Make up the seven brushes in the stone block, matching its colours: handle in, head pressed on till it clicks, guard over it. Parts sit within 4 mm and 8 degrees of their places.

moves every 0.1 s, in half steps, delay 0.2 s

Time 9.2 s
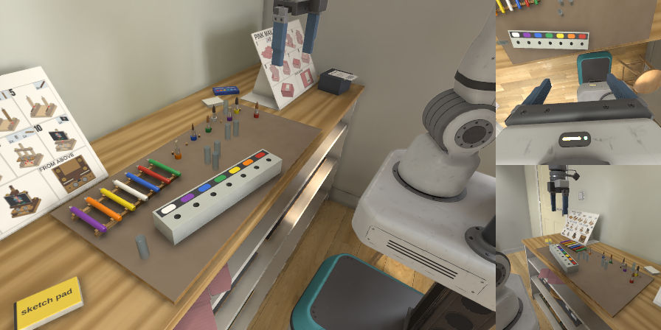C536 R522540398500600500559500580110e614465389

hold
R500504500
R500516500e500516500
R500532500e500534500
R500548500e500546500
R500554500e498546499
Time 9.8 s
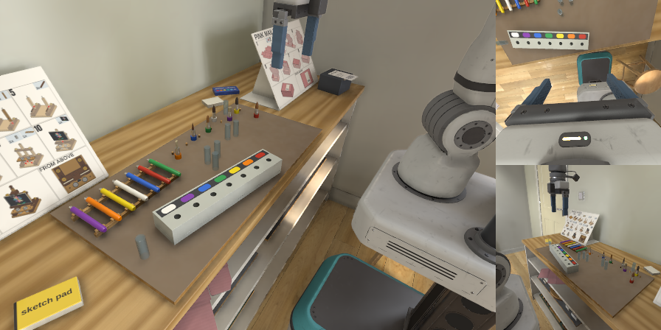C536 R522544398500600500559500580110e614468389

R500554500e498544499
R500548500e500544500
R500544500e500544500
R500542500e500544500
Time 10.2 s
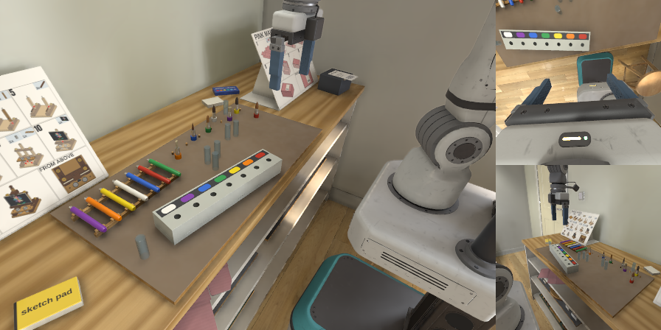C536 R522554398500600500559500580110e613477389

R500540500e502544501
R500540500e502544501
R500534500e502544501
R500520500e502534501
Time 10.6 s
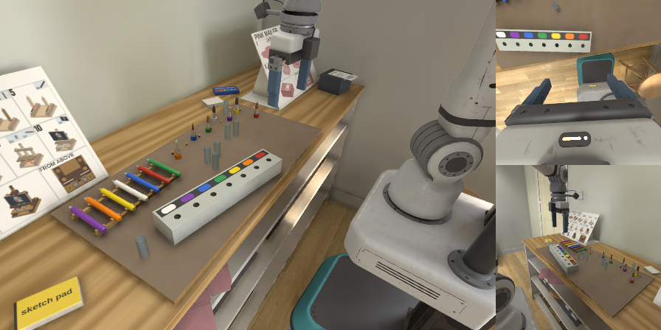C536 R522563398500600500559500580110e613486389

hold
R500500500
hold
hold
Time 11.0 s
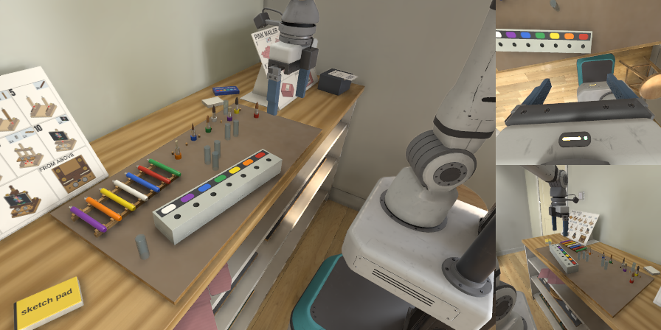C536 R522565398500600500559500580110e614490389

hold
B499500499
B494500495
B485500487
B474501476
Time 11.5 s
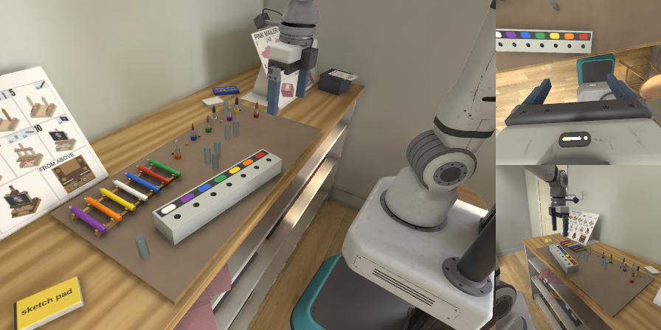C536 R522566398500600500559500580110e614490389

B465501465
R502500501 B456501456
B449502447
R502500501 B444503440
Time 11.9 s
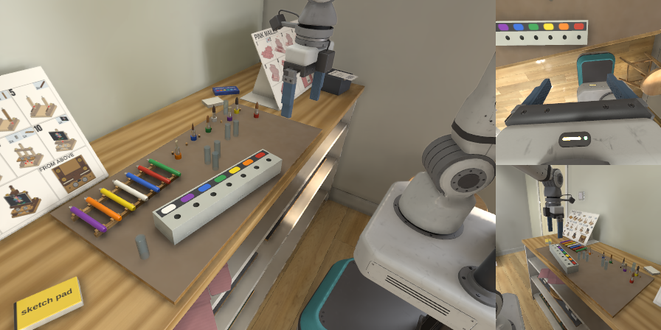C536 R533565396500600500564500577110e624490382

B442503435
B443504432
B445505433
B450505437
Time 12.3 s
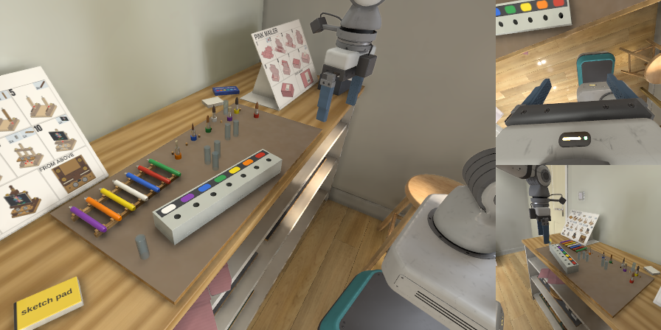C536 R554565392500600500572500569110e642490368

B456505446
B465506457
B474506469
R498500501 B485506485
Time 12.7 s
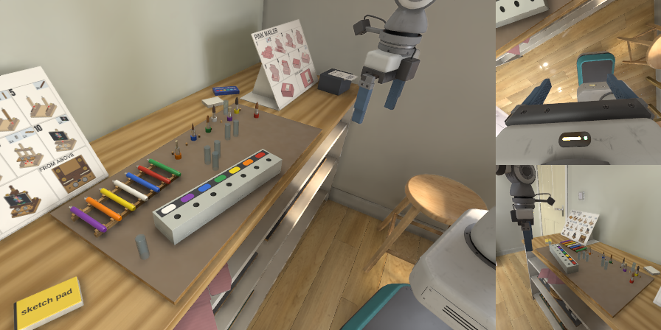C536 R572565392500600500581500559110e656490356

R497500497 B495507500
B501507509
B502507517
B502507526
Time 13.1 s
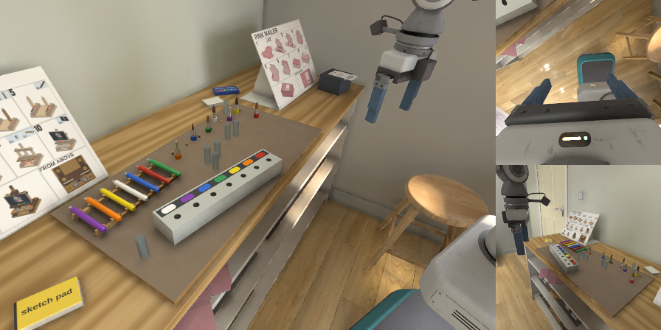C536 R575565391500600500582500557110e659490353

B503508536
B504508545
R498500499 B505508553
B505508560
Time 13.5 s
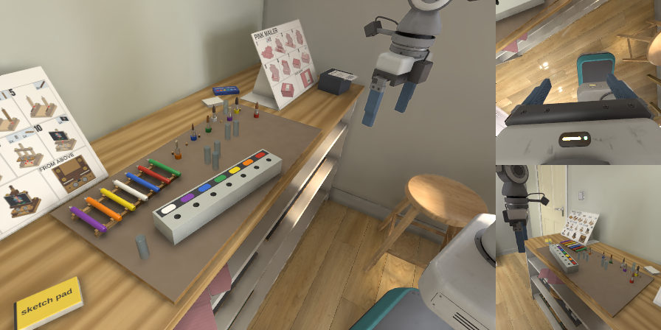C536 R571565386500600500578500562110e657490354

B506508568
B507508575
R501500498 B508509584
B508510589
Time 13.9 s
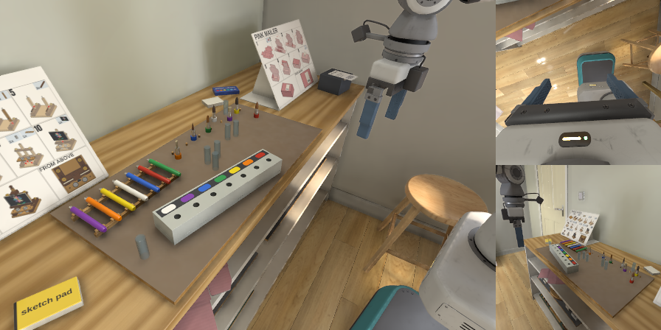C536 R563565374500600500568500573110e653490355

B508510592
B509511597
B511513600
R498502499 B510511602
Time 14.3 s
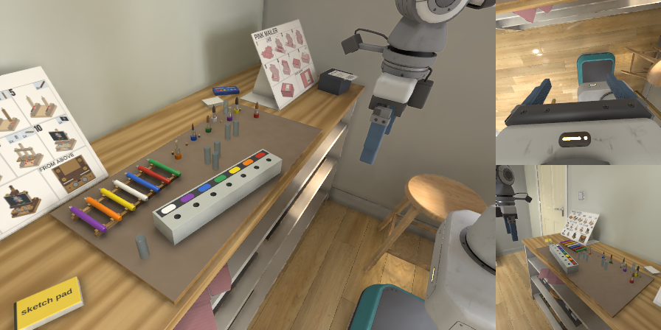C536 R556565353500600500550500587110e648490355

B511513605
R499500498 B513515604
B511512601
B511513601
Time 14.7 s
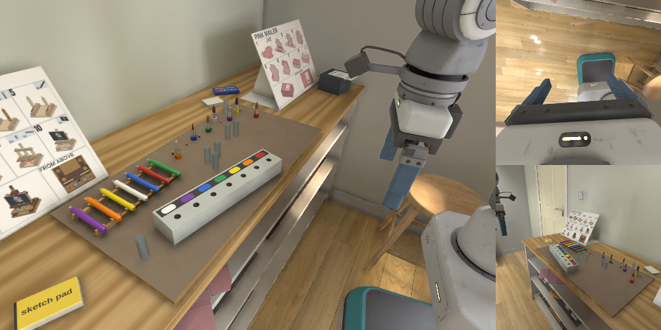C536 R552566328500600500527500596110e641490354

B515517595
B512512585
B511512585
B513515582
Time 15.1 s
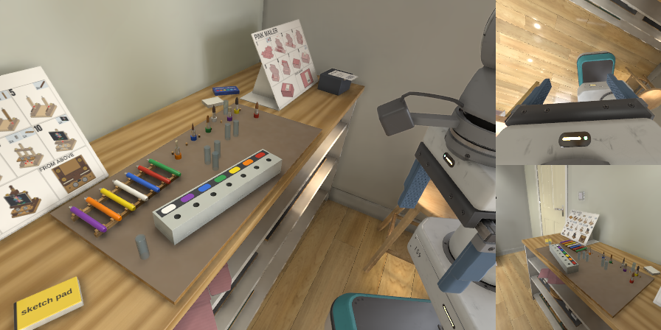C536 R557565304500600500501500600110e636490351

B510512578
B511513577
B514516568
B510512554
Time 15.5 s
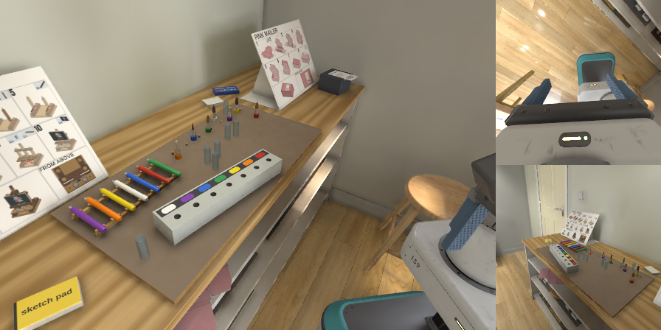C536 R566564284499600499479501598110e632490346

R503494513 B509512550
B509514544
B506512539
B505513533
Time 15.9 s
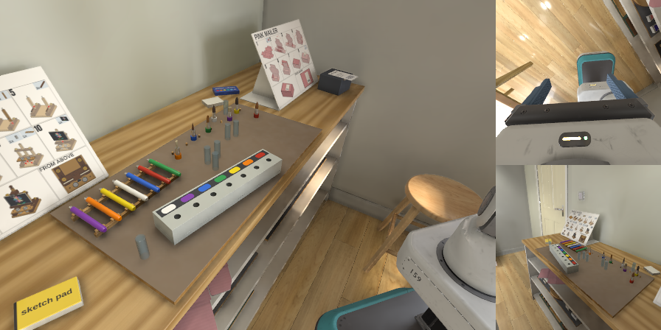C536 R571566271500600500466500594110e629490344

B503513523
B502513515
R499498504 B501513507
B503513497
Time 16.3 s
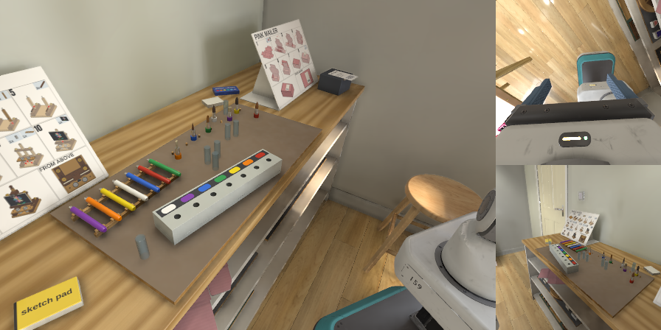C536 R575565267500600500460500592110e628490342

B506513483
B511513468
B515512449
R498500501 B520511427
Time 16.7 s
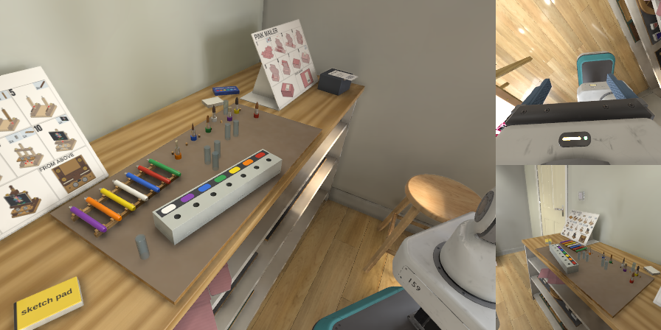C536 R572565266500600500459500591110e625490341

B523510408
B526509391
R499500502 B529507378
R499500502500502500500 B532505367
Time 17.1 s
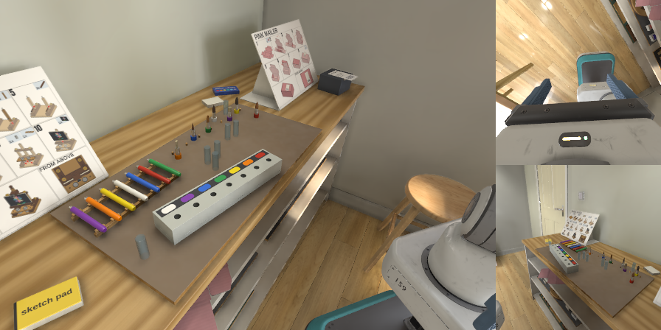C536 R556565270500600500469500595110e616490339

R497500503 B534504359
B535503354
R500500500 B537499350
B537498346
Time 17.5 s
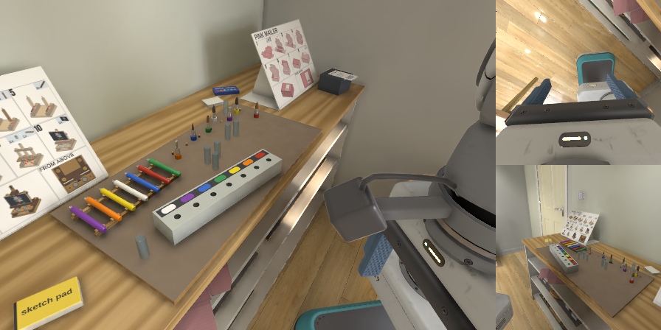C536 R529565284500600500490500599110e603490340

B536496347
B537492359
B536491369
B530493379
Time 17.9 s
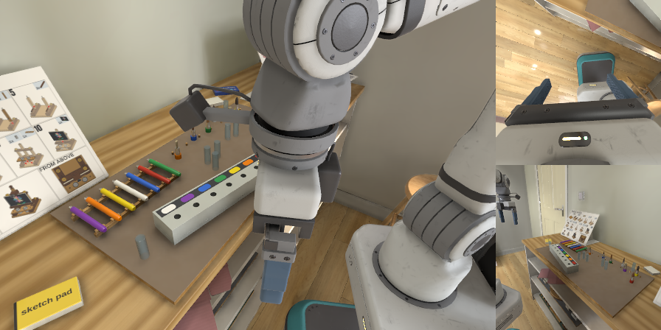C536 R502565311500600500517500599110e588490344

B530488403
B526489423
B522488437
R501500496500498500500 B520485462
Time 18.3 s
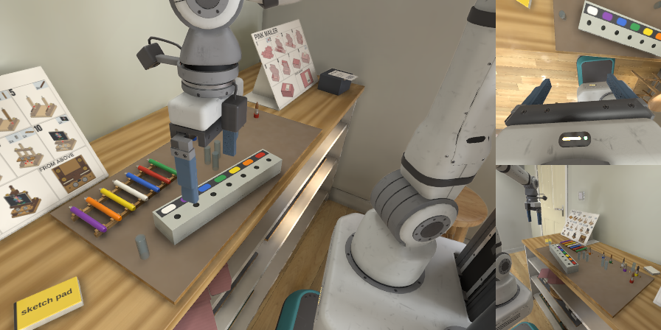C536 R486565340500600500543500590110e577490348

B513487477
R503498488 B508486489
R502498499
hold
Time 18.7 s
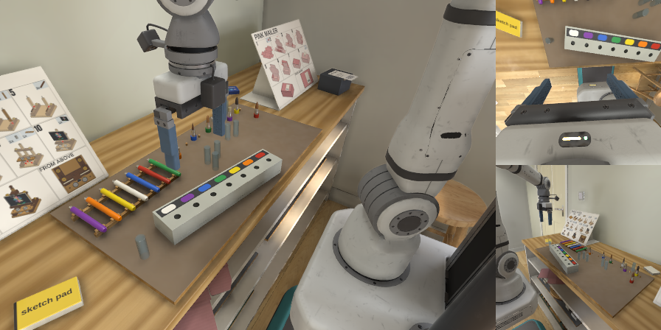C536 R480565351500600500550500587110e572490352

hold
R500500500
hold
hold
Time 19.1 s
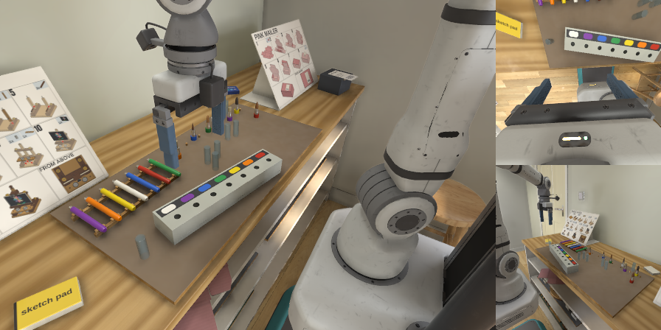C536 R480565351500600500550500587110e572490353

hold
R484512518497500495460 B500500500
R469528537493500490460
R451544557490502483460
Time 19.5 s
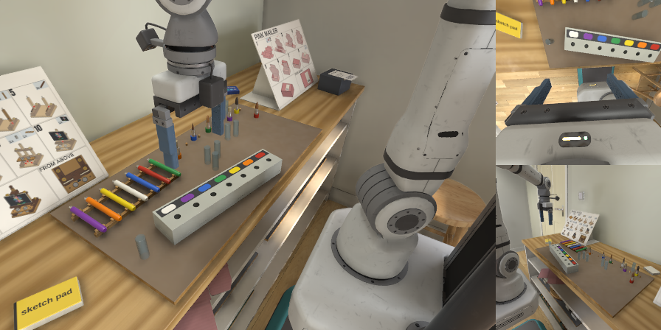C536 R479566352501600499550500587110e570490353

R444552565489500480460
R441556569488500478460
R438560572488500478460
R439560570488502478460
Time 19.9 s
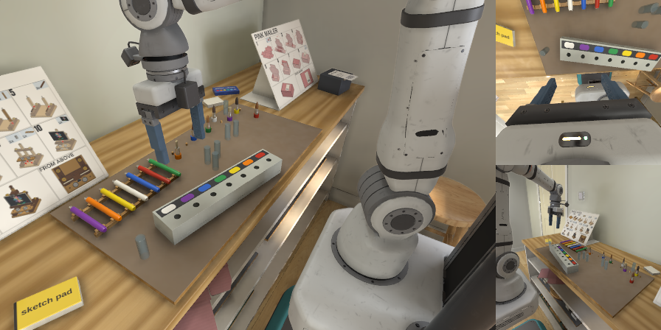C536 R469576364514599492550500587080e550493356

R441558569488502478460
R441558569487500480463
R441558570489500480500
R441560569489500480500
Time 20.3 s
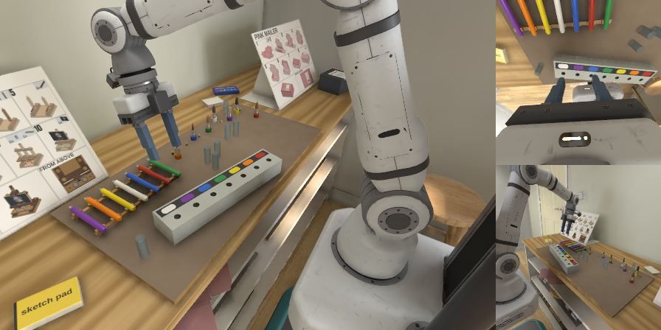C536 R457587378529594482551500586044e525503365

R441562569488502478500
R444562565488502478500
R450562561489500480500
R465554542492500485500
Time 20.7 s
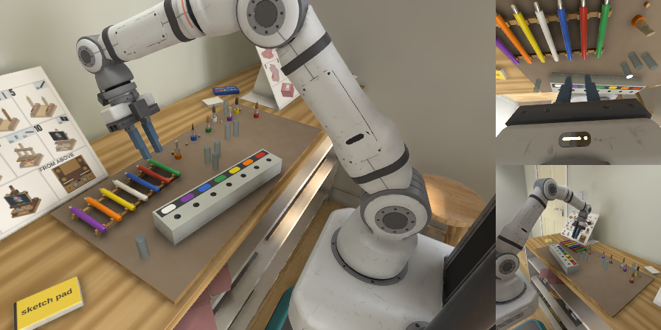C536 R445600392543587474552500586025e504521377

R481544524494500490500
R492524508
hold
hold
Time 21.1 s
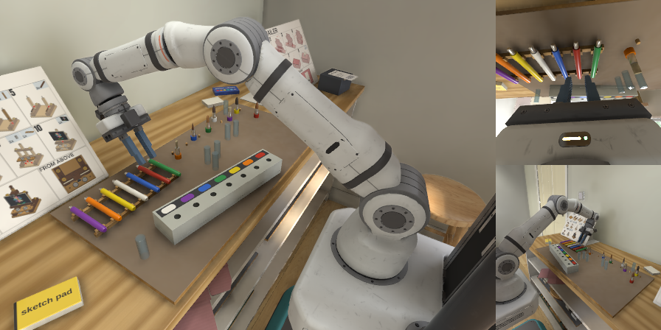C536 R440609398550582470551500586025e495535382

hold
hold
R502518501
R503536503
R503548503
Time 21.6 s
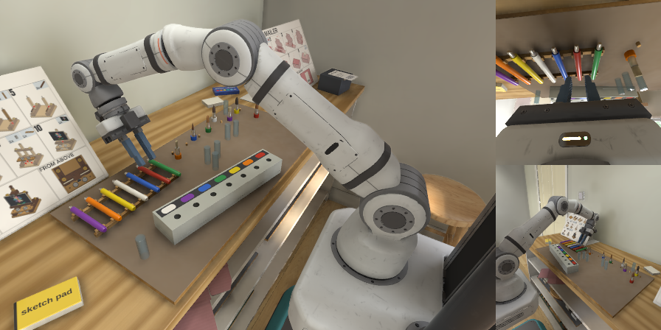C536 R440609398549582471551500586025e494535382

R502544501
R501528498
R500514500499502502485
R500506500
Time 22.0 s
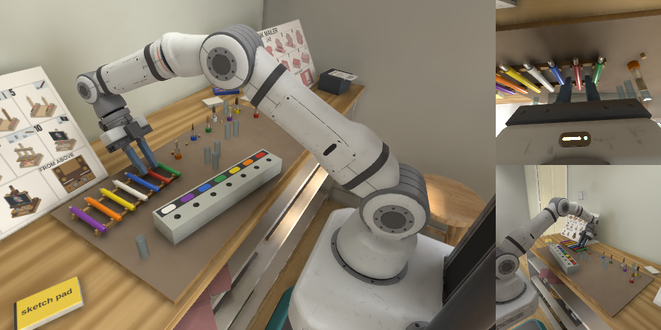C536 R440618398549582471551500586025e493538383

R502504501500500500500
hold
R500500500
hold
